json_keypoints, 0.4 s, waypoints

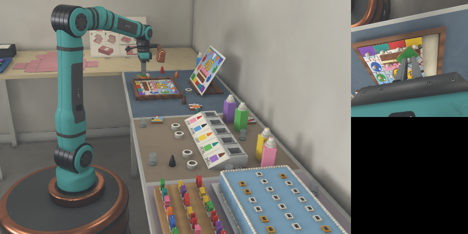R 499 393 94, 0 -1 -100, 9 100 0, 12. Base. Camera -8 -1494 710, 32 85 -41, 94 -34 2
{"arm": {"points": [498.7, 393.7, 214.4, 497.5, 377.1, 94.5, 500.5, 409.0, 94.4]}, "base": [0.0, 0.0, 0.000]}

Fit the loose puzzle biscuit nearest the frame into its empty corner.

{"arm": {"points": [495.7, 448.1, 205.7, 488.3, 434.8, 85.8, 502.7, 460.3, 85.6]}, "base": [-0.1, -0.1, -0.001]}
